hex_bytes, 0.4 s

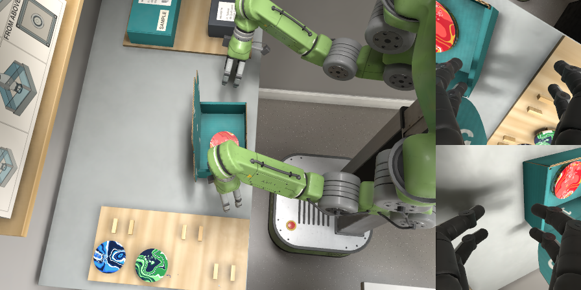R 40 1186 667, -20 91 -37, -12 -40 -91, 59, tips 18 -38 146, 18 37 146, -18 38 146, -18 -38 146. L 15 1187 304, -1 100 1, 34 1 -94, 118, tips 18 67 146, 18 -67 147, -18 -67 147, -18 67 147. Base. Camera 1287, 0 94 34, 100 0 0

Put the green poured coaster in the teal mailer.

80080080080080080086C80080080080080080080080080080080080055FC6285D8058027BB101800800800800800800800800800800800800800800800
